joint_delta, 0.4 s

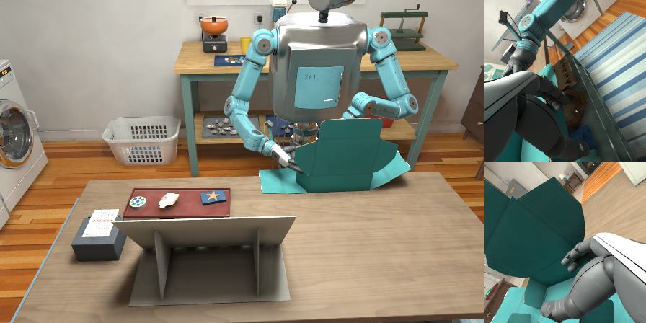R joints 10 24 -12 97 94 -42 26, 484 -102 882, -2 100 -6, 98 1 -22, 64, tips 15 7 124, 21 87 126, 4 86 125. L joints 38 26 -53 119 50 -75 -15, 366 12 840, 3 0 -100, -18 98 -1, 65, tips 15 -7 124, 21 -87 126, 4 -87 126. Torso joints 288. Base. Camera 1522 -397 1592, -82 4 -57, 5 100 0

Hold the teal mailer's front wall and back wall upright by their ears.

R489390574379645422103503t500500500i500500500m495505500 L506538532476608539392499t500499500i500500500m500500499
